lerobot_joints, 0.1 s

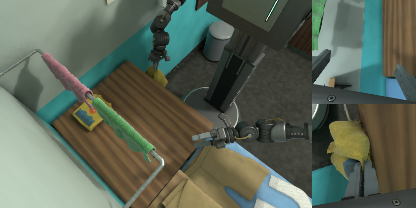R joints -24 30 -3 112 -43 -57 -29, 289 -348 821, 29 2 -96, 96 0 29, 4. L joints 39 44 -93 100 32 -10 -39, 553 145 1004, 76 -61 -21, -17 12 -98, 110. Torso joints 930. Base. Camera 854 218 1882, -32 -33 -89, -68 73 -2
{"right_j1.pos": -24.4, "right_j2.pos": 30.3, "right_j3.pos": -2.8, "right_j4.pos": 111.6, "right_j5.pos": -43.2, "right_j6.pos": -57.4, "right_j7.pos": -28.6, "right_grip.pos": 3, "left_j1.pos": 38.9, "left_j2.pos": 44.1, "left_j3.pos": -93.4, "left_j4.pos": 99.5, "left_j5.pos": 31.6, "left_j6.pos": -10.2, "left_j7.pos": -38.9, "left_grip.pos": 100, "t1.pos": 930.2, "forward.pos": 0.0, "left.pos": 0.0, "turn_left.pos": 0.0}

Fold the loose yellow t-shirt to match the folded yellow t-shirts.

{"right_j1.pos": -24.4, "right_j2.pos": 30.3, "right_j3.pos": -2.8, "right_j4.pos": 111.7, "right_j5.pos": -43.1, "right_j6.pos": -57.4, "right_j7.pos": -28.6, "right_grip.pos": 0, "left_j1.pos": 38.9, "left_j2.pos": 44.1, "left_j3.pos": -93.4, "left_j4.pos": 99.5, "left_j5.pos": 31.6, "left_j6.pos": -10.2, "left_j7.pos": -38.9, "left_grip.pos": 100, "t1.pos": 930.3, "forward.pos": 0.0, "left.pos": 0.0, "turn_left.pos": 0.0}
